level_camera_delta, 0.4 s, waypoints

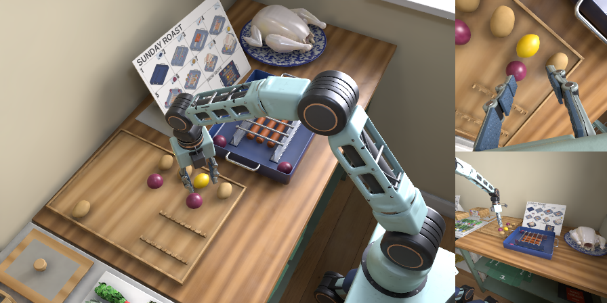R -75 1051 748, 10 99 3, 92 -10 37, 56. Base. Camera 1148, 0 78 63, 100 0 0

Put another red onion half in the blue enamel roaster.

R470505487500510498500 B500500500
